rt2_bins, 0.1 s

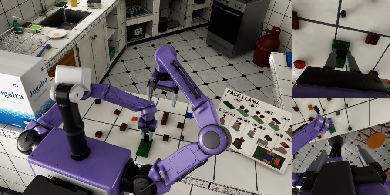R 373 -201 416, 0 0 -100, 0 -100 0, 94. L 460 -111 53, 0 0 -100, 7 -100 0, 30. Base. Camera -381 -397 1084, 72 25 -65, 34 -94 2

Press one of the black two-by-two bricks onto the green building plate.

0 128 128 128 128 128 128 0 127 129 125 128 128 129 251 128 128 128
